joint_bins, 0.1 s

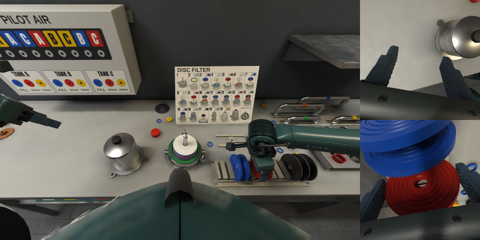R joints 72 60 -99 127 -119 96 -19, 328 -291 80, 1 -35 -94, 100 0 1, 97. L joints 131 100 -116 123 -88 81 0, 379 398 271, 38 -17 -91, -42 -91 0, 61. Torso joints 492. Base. Head 0 47. Camera 109 0 560, 68 0 -73, 0 -100 0

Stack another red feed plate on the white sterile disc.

140 131 132 133 143 133 127 203 128 128 128 128 128 128 128 140 128 128 128 128 128 128
